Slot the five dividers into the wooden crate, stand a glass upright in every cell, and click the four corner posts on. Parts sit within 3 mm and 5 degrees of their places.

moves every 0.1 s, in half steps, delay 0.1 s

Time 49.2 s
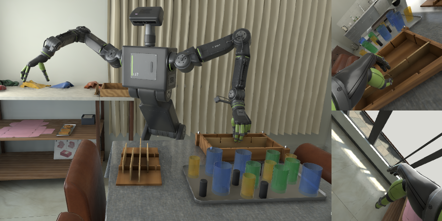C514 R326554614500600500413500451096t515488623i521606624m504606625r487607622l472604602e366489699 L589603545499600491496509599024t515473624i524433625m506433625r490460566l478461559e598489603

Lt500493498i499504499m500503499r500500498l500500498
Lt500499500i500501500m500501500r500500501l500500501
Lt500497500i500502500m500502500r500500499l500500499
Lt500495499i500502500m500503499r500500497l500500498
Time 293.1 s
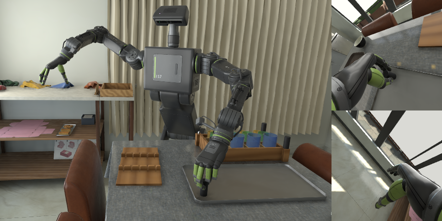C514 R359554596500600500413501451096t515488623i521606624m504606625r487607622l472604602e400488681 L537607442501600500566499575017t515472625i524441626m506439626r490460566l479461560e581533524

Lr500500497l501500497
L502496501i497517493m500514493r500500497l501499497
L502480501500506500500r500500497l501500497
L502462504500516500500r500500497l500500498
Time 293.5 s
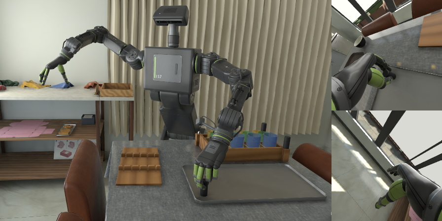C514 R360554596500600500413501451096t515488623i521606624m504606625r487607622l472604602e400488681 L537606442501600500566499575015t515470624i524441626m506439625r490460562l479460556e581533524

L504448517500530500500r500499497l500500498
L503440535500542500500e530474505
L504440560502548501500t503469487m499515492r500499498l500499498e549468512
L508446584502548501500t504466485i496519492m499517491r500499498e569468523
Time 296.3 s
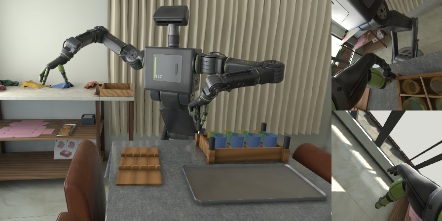C514 R360554596500600500413501451096t515488623i521606624m504606625r487607622l472604602e400488681 L545588555501600501548500413015t516471624i523441626m509439625r489457556l478458551e623525551

hold
hold
hold
L501498498
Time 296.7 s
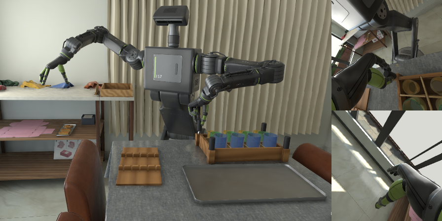C514 R360554596500600500413501451096t515488623i521606624m504606625r487607622l472604602e400488681 L545588555501600501549500413015t518471624i523441626m509440625r489457556l478458551e623525550

Lt503465484m496517491e499492497
L499500497
hold
Lt502465485m500514493
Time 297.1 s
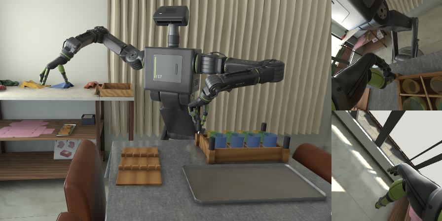C514 R360554596500600500413501451096t515488623i521606624m504606625r487607622l472604602e400489681 L545588554501600501549500413014t518470624i522441626m505441625r489457556l478458551e623524550

hold
L502502501499500502500t500466485
L503506502500500504500
L503510502
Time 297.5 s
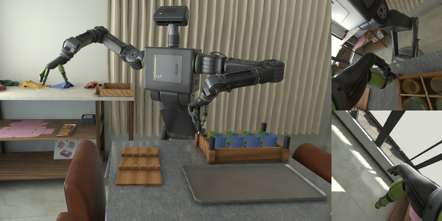C514 R360554596500600500413501451096t515488623i521606624m504606625r487607622l472604602e400489681 L545588555500600500549500413014t518470624i522440626m505441625r489457556l478458551e623524550

L503510499
L501512498
L500512500t500466485
L501514498
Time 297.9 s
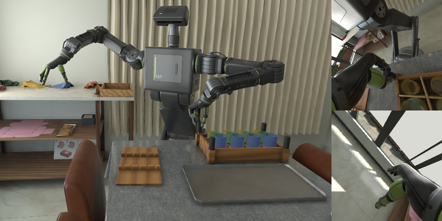C514 R360554596500600500413501451096t515488623i521606624m504606625r487607622l472604602e400488681 L545591555499600501549501413014t518470624i522440626m505441625r489457556l478458551e623525551

L501514498
L501514498t499467485
L501518498
L501520498
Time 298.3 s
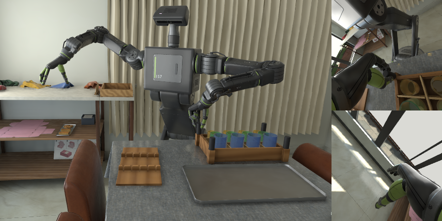C514 R360554597500600500413500451096t515488623i521606624m504606625r487607622l472604602e400488681 L545592555499600500549501413014t517470624i522441626m505441625r489457556l478458551e623525551

L500518496t502465485
L500518496
L500516496
L500508496
L500500496
L500496496
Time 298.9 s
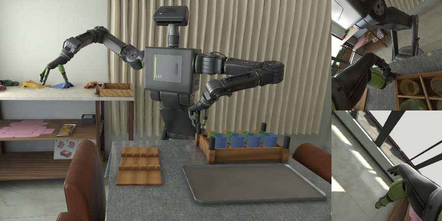C514 R360554597500600500413501451096t515488623i521606624m504606625r487607622l472604602e400489681 L545592555499600500549501413014t517470624i522441625m505441625r489457556l478458551e623525551

L499494497
Lt502466485i498520492m501516492
L499496497
hold
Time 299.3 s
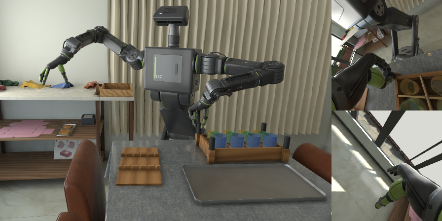C514 R360554596500600500413501451096t515488623i521606624m504606625r487607622l472604602e400489681 L545592555499600500549501413014t519470624i525441626m507440625r489457556l478458551e623525551

hold
Lt499474490i495515494m498513494
L501498498500500500500t499491497i498505498m499504498
Lt500501500i500499500m500499500
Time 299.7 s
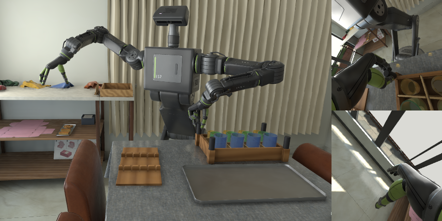C514 R360554596500600500413501451096t515488623i521606624m504606625r487607622l472604602e400489681 L545592555498600501549501413015t519470624i525441626m507440625r489457556l478458551e623525551

L498496499t501503500i501497500m501497500
L500484500t501504500i501495500m501495500
L500470500t498511500i501486499m500487500r500502504l500501502
L500458500t497508500i498488499m499490500r500501503l501502505
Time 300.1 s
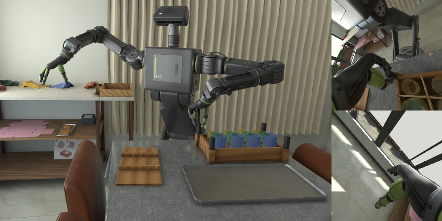C514 R360554596500600500413501451096t515488623i521606624m504606625r487607622l472604602e400488681 L545590555498600500549501413024t520474624i526436626m508435625r489457556l478459551e623525551

L501446498t496504500i498494500r500502506l500501504
L503434499t497499500i498500500r500500504l500500502
L500428500501500498500m499500500r500500504l500500502
L500434500r500500502
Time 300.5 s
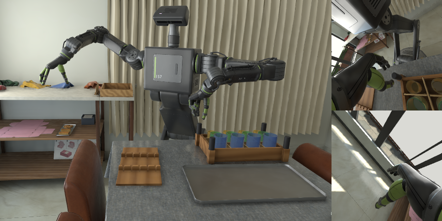C514 R360554596500600500413501451096t515488623i521606624m504606625r487607622l472604602e400489681 L545577555498600500549501413038t515480624i524427625m507427625r490459562l478460556e625523552

L500442500r500500502l501500502
L501454498r500500502l501500502
L501466498
L501482498499500497500r500501501
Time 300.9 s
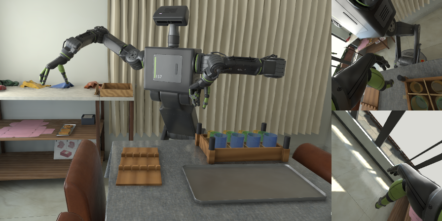C514 R360554596500600500413501451096t515488623i521606624m504606625r487607622l472604602e400489681 L545566554499600501549501413038t515479624i524427625m506427625r490459565l478460558e625520552

Ll500501501
L500500500500500500500
hold
hold
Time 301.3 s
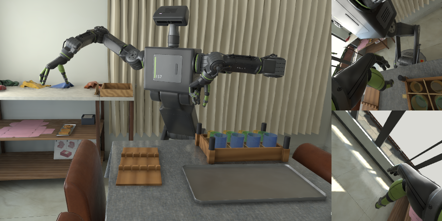C514 R360554596500600500413501451096t515488623i521606624m504606625r487607622l472604602e400489681 L545565554500600500549500413038t515479624i524427625m506427625r490460566l478461560e624520552

hold
hold
hold
hold
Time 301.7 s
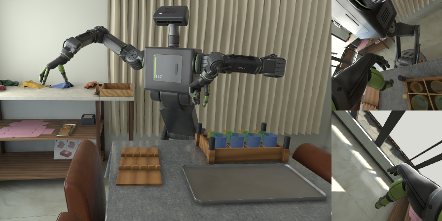C514 R360554596500600500413501451096t515488623i521606624m504606625r487607622l472604602e400489681 L545565554500600500549500413038t515479624i524427625m506427625r490460566l478461560e624520552

hold
